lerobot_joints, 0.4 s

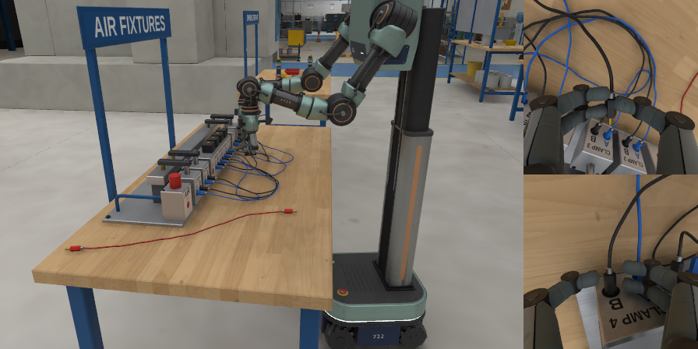R joints 29 13 59 25 -88 -87, 572 -299 35, 3 24 -97, 18 95 24, 25, tips 0 -22 130, 12 20 130, -12 20 131. L joints 24 -3 85 -3 -109 -73, 540 219 120, 0 0 -100, -29 96 0, 5, tips 0 12 129, 12 -9 130, -12 -11 130. Torso joints 821. Base. Camera 534 1594 584, -2 -93 -37, -100 3 -1
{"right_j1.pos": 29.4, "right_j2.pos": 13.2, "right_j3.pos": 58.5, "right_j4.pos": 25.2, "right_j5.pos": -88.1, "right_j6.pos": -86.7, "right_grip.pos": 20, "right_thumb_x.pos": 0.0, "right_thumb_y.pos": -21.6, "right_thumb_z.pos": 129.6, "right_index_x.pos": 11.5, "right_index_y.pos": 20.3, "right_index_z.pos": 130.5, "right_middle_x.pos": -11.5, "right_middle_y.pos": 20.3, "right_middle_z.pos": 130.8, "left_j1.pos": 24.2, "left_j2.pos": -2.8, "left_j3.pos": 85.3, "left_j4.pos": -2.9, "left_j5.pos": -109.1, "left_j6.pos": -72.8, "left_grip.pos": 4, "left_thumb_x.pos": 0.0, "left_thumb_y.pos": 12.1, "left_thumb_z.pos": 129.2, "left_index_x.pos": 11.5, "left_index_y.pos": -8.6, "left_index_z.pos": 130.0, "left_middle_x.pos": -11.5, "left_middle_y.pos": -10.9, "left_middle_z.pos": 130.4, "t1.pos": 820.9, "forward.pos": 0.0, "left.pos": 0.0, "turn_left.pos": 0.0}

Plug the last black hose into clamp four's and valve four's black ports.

{"right_j1.pos": 29.9, "right_j2.pos": 13.2, "right_j3.pos": 57.8, "right_j4.pos": 25.2, "right_j5.pos": -87.9, "right_j6.pos": -86.9, "right_grip.pos": 18, "right_thumb_x.pos": 0.0, "right_thumb_y.pos": -21.0, "right_thumb_z.pos": 129.2, "right_index_x.pos": 11.5, "right_index_y.pos": 19.4, "right_index_z.pos": 130.2, "right_middle_x.pos": -11.5, "right_middle_y.pos": 20.1, "right_middle_z.pos": 131.0, "left_j1.pos": 24.2, "left_j2.pos": -2.8, "left_j3.pos": 85.3, "left_j4.pos": -2.9, "left_j5.pos": -109.1, "left_j6.pos": -72.8, "left_grip.pos": 0, "left_thumb_x.pos": 0.0, "left_thumb_y.pos": -10.1, "left_thumb_z.pos": 110.3, "left_index_x.pos": 11.5, "left_index_y.pos": 10.8, "left_index_z.pos": 115.8, "left_middle_x.pos": -11.5, "left_middle_y.pos": 11.0, "left_middle_z.pos": 115.4, "t1.pos": 820.9, "forward.pos": 0.3, "left.pos": 0.0, "turn_left.pos": 0.0}
